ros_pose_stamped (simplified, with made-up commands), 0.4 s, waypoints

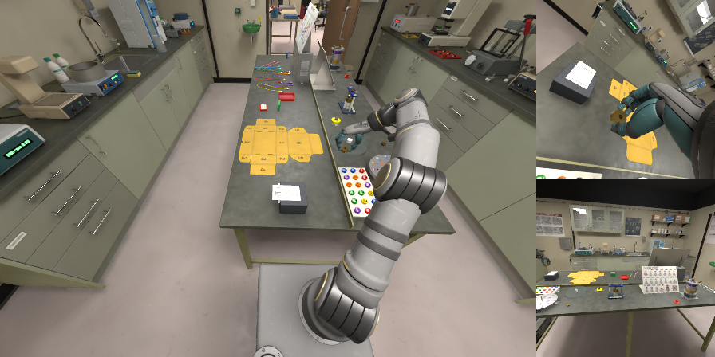R 527 -123 256, 2 5 -100, 35 94 5, 21, tips 12 21 105, 21 55 105, 5 54 105. Base. Head 0 50. Camera 17 159 687, 64 0 -77, 0 -100 0
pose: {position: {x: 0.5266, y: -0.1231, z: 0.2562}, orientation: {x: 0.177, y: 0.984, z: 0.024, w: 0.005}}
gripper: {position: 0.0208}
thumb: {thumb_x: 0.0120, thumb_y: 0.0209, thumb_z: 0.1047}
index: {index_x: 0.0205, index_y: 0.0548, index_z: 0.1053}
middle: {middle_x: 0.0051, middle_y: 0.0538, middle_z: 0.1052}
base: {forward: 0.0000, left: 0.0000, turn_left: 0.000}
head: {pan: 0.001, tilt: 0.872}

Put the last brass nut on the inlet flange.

pose: {position: {x: 0.5257, y: -0.1235, z: 0.2565}, orientation: {x: 0.172, y: 0.985, z: 0.029, w: 0.007}}
gripper: {position: 0.0063}
thumb: {thumb_x: 0.0130, thumb_y: 0.0249, thumb_z: 0.1037}
index: {index_x: 0.0195, index_y: 0.0528, index_z: 0.1043}
middle: {middle_x: 0.0055, middle_y: 0.0509, middle_z: 0.1042}
base: {forward: 0.0000, left: -0.1227, turn_left: -0.001}
head: {pan: 0.012, tilt: 0.872}
